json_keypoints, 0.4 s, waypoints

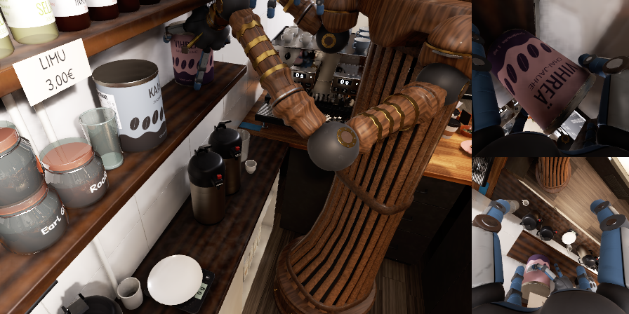R 387 -136 876, 0 2 -100, 80 61 2, 195, tips 0 -110 179, 109 0 179, 0 109 179, -109 0 179. L 659 -231 772, 12 -83 -54, 97 -1 23, 144, tips 0 84 179, 146 0 158, 0 -79 179, -146 0 157. Camera 949 747 1081, -33 -72 -61, -91 41 1
{"right": {"points": [387.3, -139.2, 996.2, 301.8, -201.5, 874.5, 473.1, -71.0, 877.9], "thumb": [0.0, -109.6, 178.9], "index": [109.4, 0.0, 179.0], "middle": [0.0, 109.4, 179.0], "ring": [-109.4, 0.0, 179.0]}, "left": {"points": [644.2, -131.7, 836.9, 738.7, -232.1, 791.1, 579.5, -230.9, 752.7], "thumb": [0.0, 84.2, 179.0], "index": [146.0, 0.0, 157.6], "middle": [0.0, -79.2, 178.9], "ring": [-146.0, -0.1, 157.4]}}

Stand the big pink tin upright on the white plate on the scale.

{"right": {"points": [387.5, -139.1, 996.1, 302.1, -201.5, 874.4, 473.3, -70.9, 877.9]}, "left": {"points": [645.0, -132.7, 837.9, 727.9, -233.1, 788.2, 590.1, -230.7, 755.4], "thumb": [0.0, 78.2, 179.0], "index": [145.8, 0.0, 157.8], "middle": [0.0, -69.6, 178.9], "ring": [-145.6, -0.1, 157.6]}}
